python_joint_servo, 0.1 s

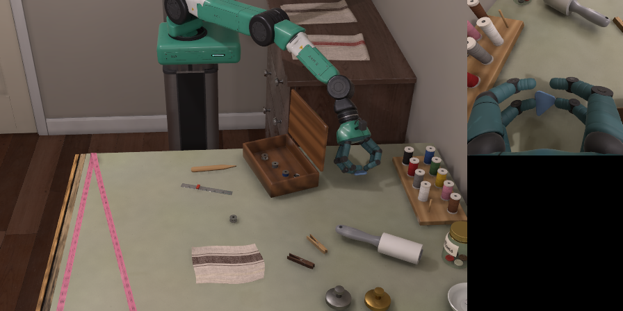R joints -42 79 38 -40 28 146, 730 497 44, 67 19 -72, 28 -96 0, 18, tips 18 -20 129, 18 14 128, -18 22 131, -18 -22 131. Torso joints 780. Camera 2213 56 1162, -82 4 -58, 5 100 0
arm.servo_j([-0.730, 1.373, 0.669, -0.702, 0.487, 2.548])
arm.gripper.move(0.018)
arm.move_thumb(0.018, -0.020, 0.129)
arm.move_index(0.018, 0.014, 0.128)
arm.move_middle(-0.018, 0.022, 0.131)
arm.move_ring(-0.018, -0.022, 0.131)
torso.move(0.780)

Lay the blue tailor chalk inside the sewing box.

arm.servo_j([-0.722, 1.345, 0.667, -0.594, 0.515, 2.391])
arm.move_thumb(0.018, -0.020, 0.130)
arm.move_index(0.018, 0.015, 0.128)
arm.move_middle(-0.018, 0.016, 0.128)
arm.move_ring(-0.018, -0.016, 0.128)
